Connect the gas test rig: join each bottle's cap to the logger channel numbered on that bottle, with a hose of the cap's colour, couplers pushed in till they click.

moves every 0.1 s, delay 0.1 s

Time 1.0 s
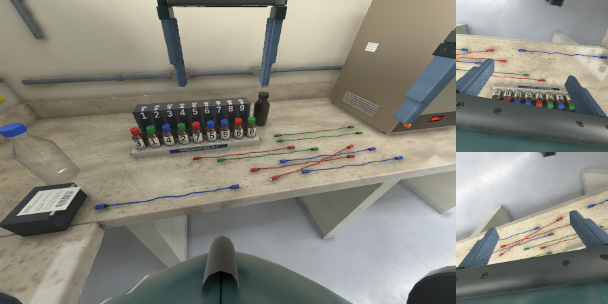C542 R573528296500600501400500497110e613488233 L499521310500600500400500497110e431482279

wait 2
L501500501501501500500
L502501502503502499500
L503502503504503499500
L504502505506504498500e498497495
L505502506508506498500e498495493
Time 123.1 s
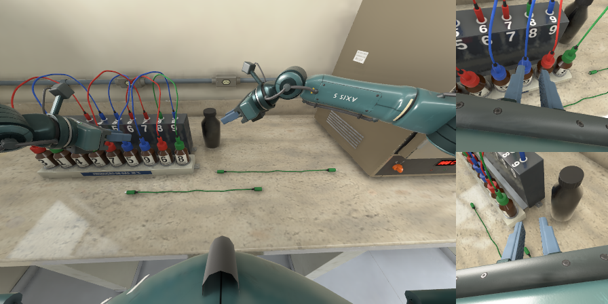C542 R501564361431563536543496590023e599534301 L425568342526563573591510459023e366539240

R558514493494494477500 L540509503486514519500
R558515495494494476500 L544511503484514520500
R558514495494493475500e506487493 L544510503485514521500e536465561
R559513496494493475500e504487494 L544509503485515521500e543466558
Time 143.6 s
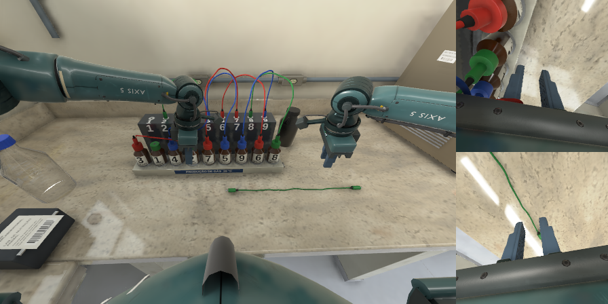C542 R576586333521597510518487597023e622529278 L468590339485599500516503401025e417515299

L513496496
L512496496
L512496496
L511496497
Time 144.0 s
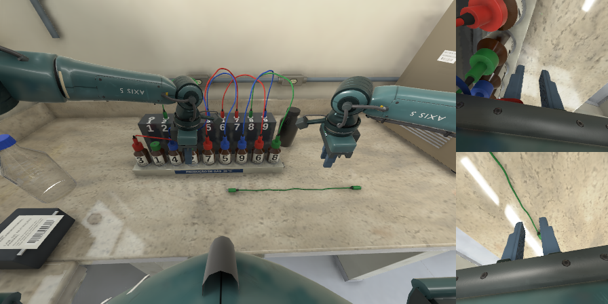C542 R576586333521597510518486597023e622529278 L468590339485599500516503401025e416515299

L511496497
L510496497
L509496497
L509497497
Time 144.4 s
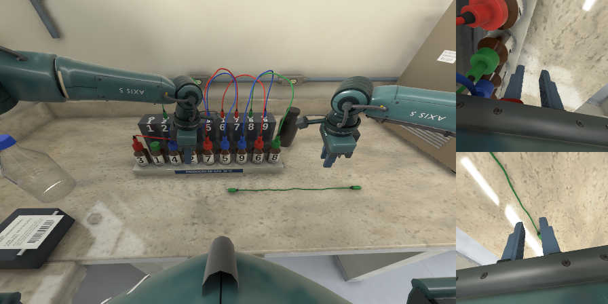C542 R576586333521597510518486597023e622529278 L467589339484599500516503401024e416515299

L509496498502502503500
L507494498502502504500
L503490499503502506500
L498486500505502508500
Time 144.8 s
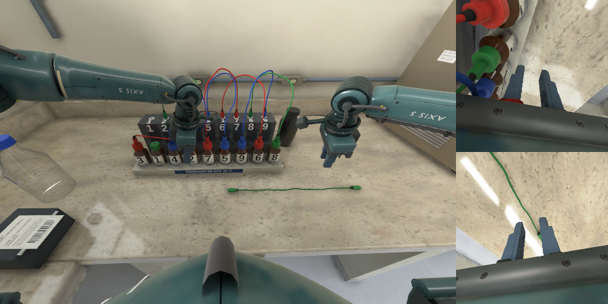C542 R576586333521597510518486597023e622529278 L466589340482598502515504401024e416514299

L494482501507503510503
L491480501508503511500
L488480502508502511500
L487481503507502511500
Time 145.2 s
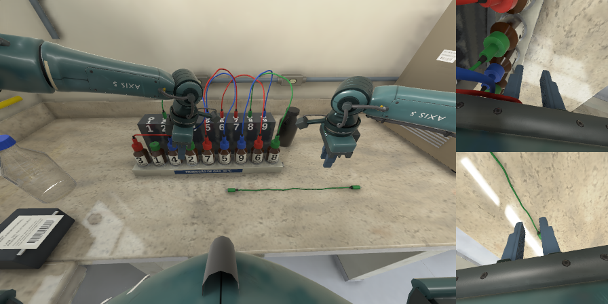C542 R576586333520597510518486597023e621529278 L462583341472595510512514402027e416509297

L487481504508501512500
L486483505509501513500
L486484505510502514500
L487484505510502515500
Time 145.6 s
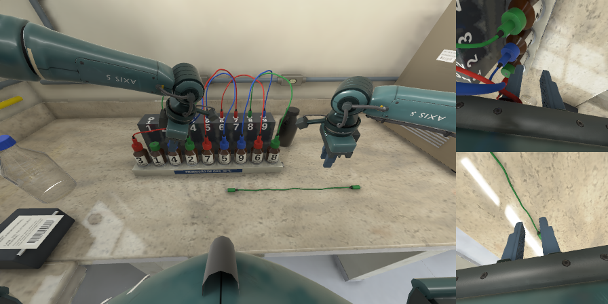C542 R576586333520597510518486597023e621529278 L456576342457588522507527404027e418504294

L488483506510502515500
L488484505510501515500
L488484505511501514500
L489485504510501513500
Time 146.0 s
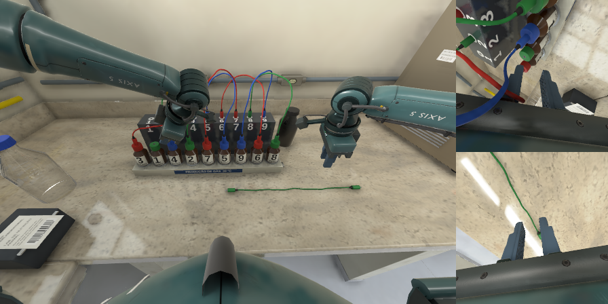C542 R576586333520597510518486597023e621529278 L451569344441572535497541409027e422499293

L493485502508501511500
L500486498505501508500e513490496
L506486495503501505500
L511488492
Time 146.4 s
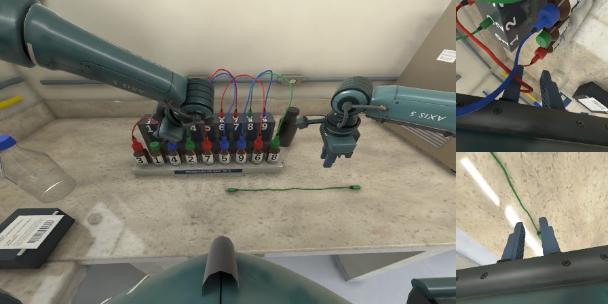C542 R576586333520597510518486597023e621529278 L448563345431557544488551415027e427495292

L514489491
L515488490
L515488491
L514489491
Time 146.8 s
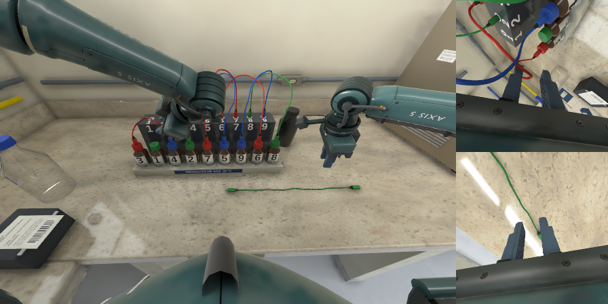C542 R576586333520597510518486597023e621529278 L454558341430556545487551415027e431492290

L512491492
L509493494
L505496497
hold
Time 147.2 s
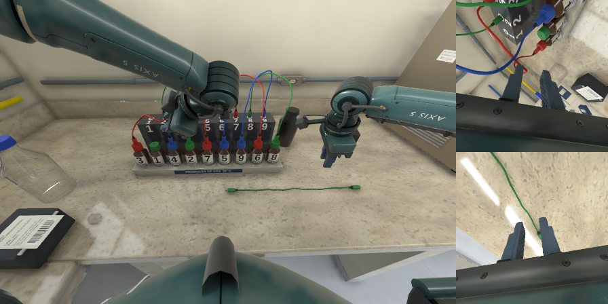C542 R576586333520597510518486597023e621529279 L459554338430556545487551415027e434490289

hold
L500500500
hold
L499500499501500498496
L495501497502499495500
L490503494503498489500
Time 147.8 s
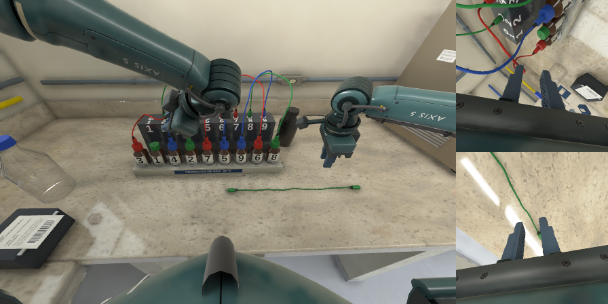C542 R576586333520597510518486597023e621529278 L459554338431556545487552415025e434490289

L485505490504497481500
L481506487506496476500
L479507485507495473500
L479506485507495472500
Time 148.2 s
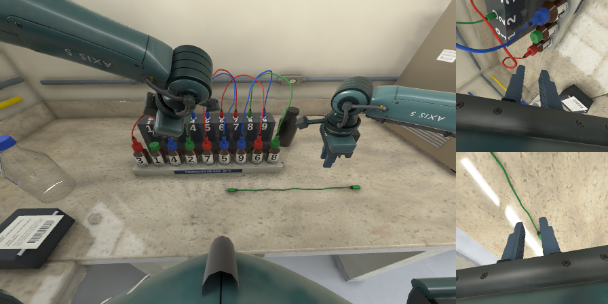C542 R576586333520597510518486597023e621529278 L454555335441567546501557418023e418490284

L479506485507495472500e438519467
L479505485507495472500e440525462
L480504486507495472500
L480504487507495472500
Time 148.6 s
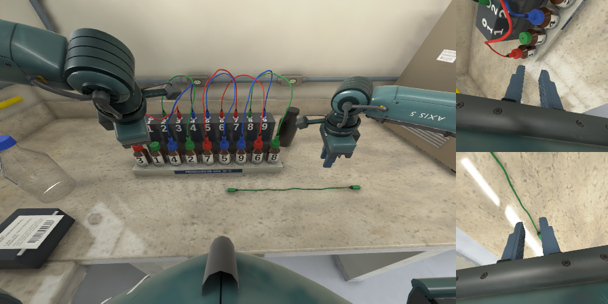C542 R576586333520597510518486597023e621529278 L444558328472581552535559427023e392498271

L480505490507496472500
L481507496507496473500
L482509504507495473500
L484511510506495472500
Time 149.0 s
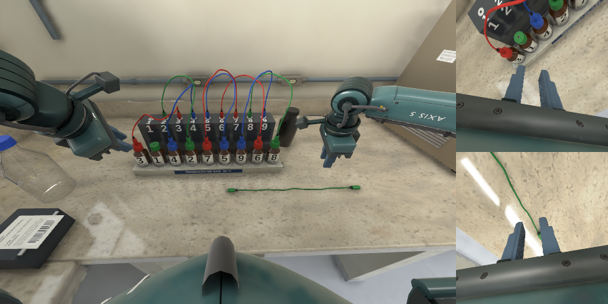C542 R576586333520597510518486597023e621530279 L436560324502580560561546436023e371520251

L484512515507495472500
L485512518507495472500
L485512519507495472500
L488510520506496475500
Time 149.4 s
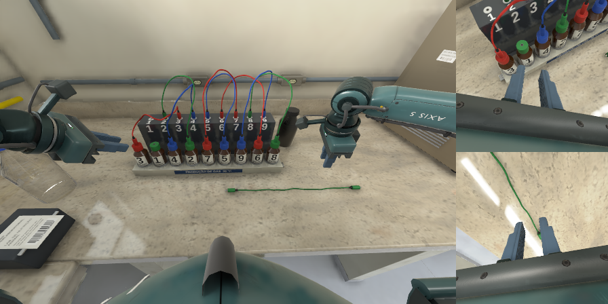C542 R576586333520597510518486597023e621530279 L429566329528567568580523444023e365540235

L493508522505497480500
L501505526504498487500
L510503529502498494500
L517502531501499498500
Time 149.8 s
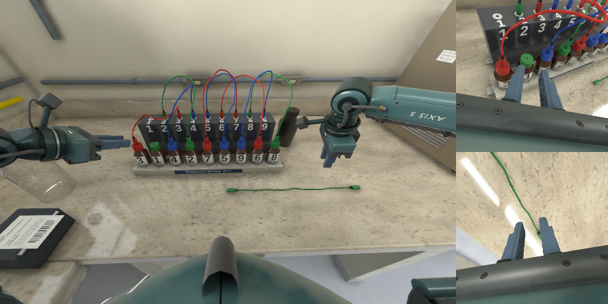C542 R576586333520597510518486597023e621529279 L426569338543551574586502449023e365543233

L519500531
L518500531
L517500530
L517500529
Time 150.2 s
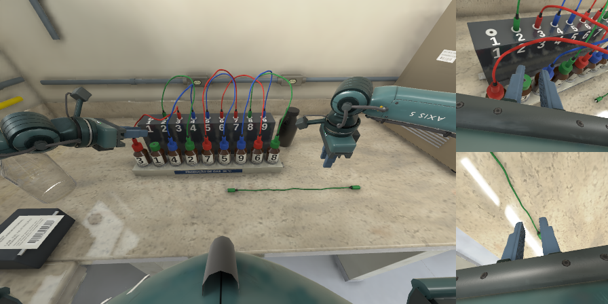C542 R576586333520597510518486597023e621529279 L434570352543550575586500450023e368533249

L516500527
L515499525
L514500524
L513499523
